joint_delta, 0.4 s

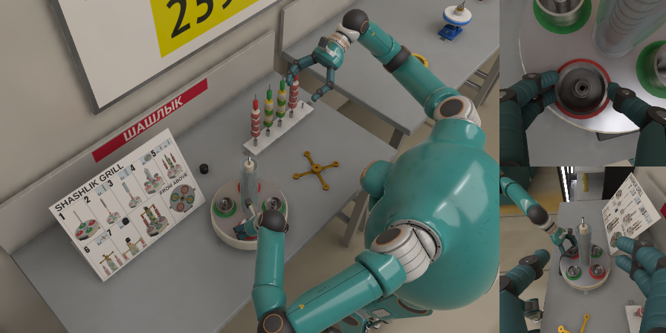R joints 69 57 -12 113 -74 73 -98, 441 -73 453, 22 85 -47, 97 -24 0, 74, tips 0 -46 146, 12 44 147, -12 46 146. L joints 51 72 -54 126 -127 60 -49, 449 202 83, 44 -25 -86, -49 -87 0, 50, tips 0 33 145, 12 -34 147, -12 -34 146. Torso joints 473. Base. Camera 91 804 1334, 31 -51 -80, -86 -51 0

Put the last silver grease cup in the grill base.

R500500500500500500500501t500500500i500500500m500501500 L500500500500500500500510t500506500i500494500m500495500 B500500500
